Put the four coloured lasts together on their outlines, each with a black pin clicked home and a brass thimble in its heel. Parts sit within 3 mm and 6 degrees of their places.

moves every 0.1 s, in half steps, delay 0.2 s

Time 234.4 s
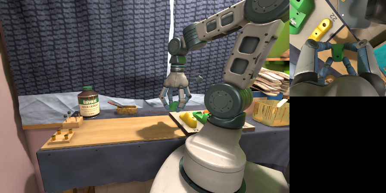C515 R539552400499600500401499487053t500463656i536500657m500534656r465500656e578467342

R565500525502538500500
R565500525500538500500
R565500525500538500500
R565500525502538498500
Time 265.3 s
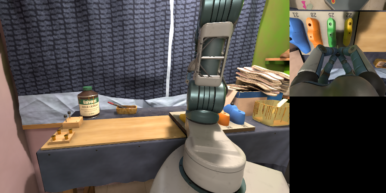C515 R577538419499600499418500558007t500487656i513500657m500513657r487500657e552466352

R583514489
R566522493
R544522495
R526516497
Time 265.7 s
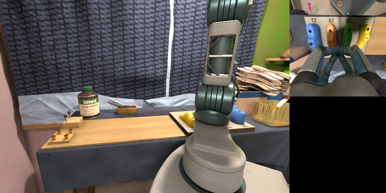C515 R595540417499600499418500558007t500487656i513500657m500513657r487500657e559466355

R510508497
R502502500
R500500500t500517490r531500477
hold
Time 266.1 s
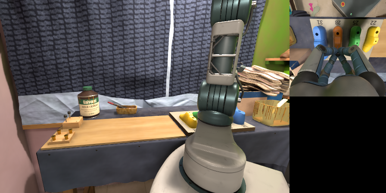C515 R598542416500600500418500558007t500487656i513500657m500513657r487500657e560465356

hold
R498500500502500500500
R498502500504500502500
R498506500504502502500
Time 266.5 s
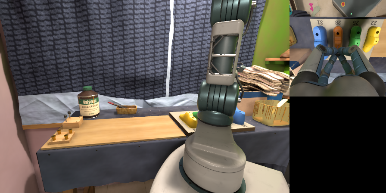C515 R598542416500600500418500558007t500487656i513500657m500513657r487500657e560465356

R500510500
R500512500
R500512500
R502510500
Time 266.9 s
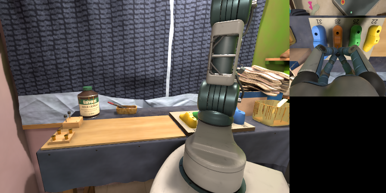C515 R598544416499600502419498558007t500487656i513500657m500513657r487500657e560465356

R500510500
R500512500
R500512500
R500512500
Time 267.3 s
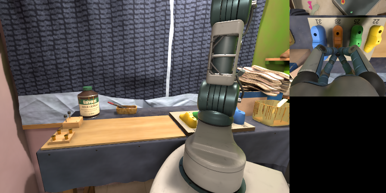C515 R598546416499600502419498558007t500487656i513500657m500513657r487500657e560465356

R500510500
R500510500
R500512500
R500512500
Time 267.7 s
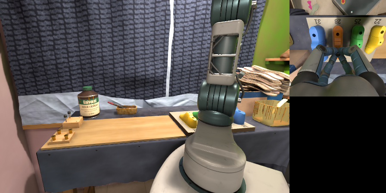C515 R598549416499600502419498558007t500487656i513500657m500513657r487500657e561465357

R500512498
R500514500
R500514500
R500514500
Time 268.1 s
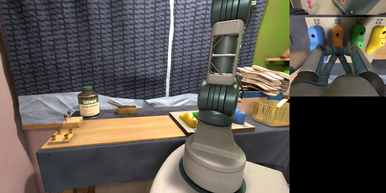C515 R598551416499600502419498558007t500487656i513500657m500513657r487500657e561465357

R498516500
R500500500
R500494500
hold
